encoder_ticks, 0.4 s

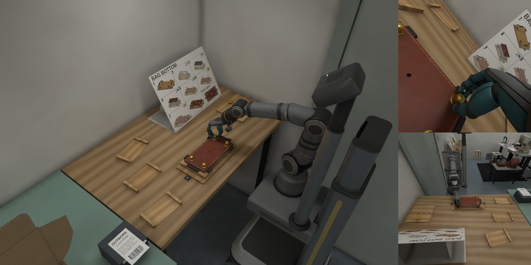R joints 20 -17 30 121 8 38 1, 426 99 59, -1 0 -100, 99 11 -1, 20, tips 12 23 105, 21 56 105, 5 56 106. Torso joints 343. Base. Camera -179 1008 1006, 46 -60 -65, -79 -62 1
2270,1854,2391,3427,2139,2476,2062,20,12,23,105,21,56,105,5,56,106,343,0,0,2048

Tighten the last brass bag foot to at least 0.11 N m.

2089,2026,2084,3291,2485,2737,1149,20,12,23,105,21,56,105,5,56,106,343,0,0,2048
